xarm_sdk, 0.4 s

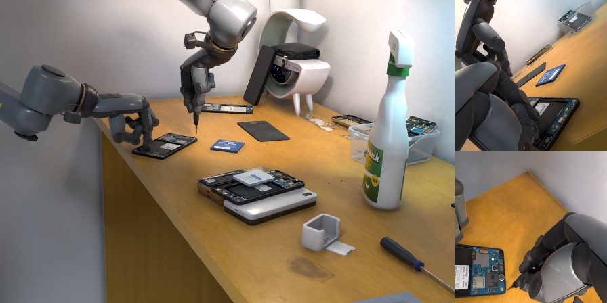R 580 -160 74, 1 1 -100, 19 98 1, 0, tips 20 39 122, 24 55 124, 6 55 124, -14 43 56. L 464 -154 16, 46 -13 -88, -85 23 -48, 0, tips 23 -44 81, 23 -39 120, 6 -44 75, -13 -40 67. Base. Camera -174 -1048 377, 65 68 -32, 73 -68 4
right.set_servo_cartesian([580.3, -159.7, 73.7, 179.6, 0.4, 168.9])
right.set_gripper_position(0)
right.move_thumb(19.6, 39.5, 122.2)
right.move_index(24.2, 54.8, 124.3)
right.move_middle(5.6, 55.0, 124.1)
right.move_ring(-13.6, 43.1, 56.3)
left.set_servo_cartesian([464.4, -154.1, 16.1, -151.2, -0.2, -105.1])
left.set_gripper_position(0)
left.move_thumb(23.5, -43.9, 80.7)
left.move_index(22.8, -39.0, 119.8)
left.move_middle(5.6, -43.7, 75.1)
left.move_ring(-13.1, -40.5, 66.6)
base.move(0.0, 0.0, 0.0)

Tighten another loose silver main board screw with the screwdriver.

right.set_servo_cartesian([578.7, -156.1, 72.7, 180.0, 0.5, 206.1])
right.move_thumb(20.4, 60.0, 112.6)
right.move_index(23.2, 44.6, 120.1)
right.move_middle(5.6, 40.9, 116.0)
right.move_ring(-13.5, 43.2, 56.3)
left.set_servo_cartesian([465.2, -152.3, 9.0, -151.6, 0.1, -105.1])
left.move_thumb(23.5, -43.9, 79.9)
left.move_index(22.9, -35.8, 118.1)
left.move_middle(5.6, -43.6, 75.6)
left.move_ring(-13.1, -40.5, 66.5)
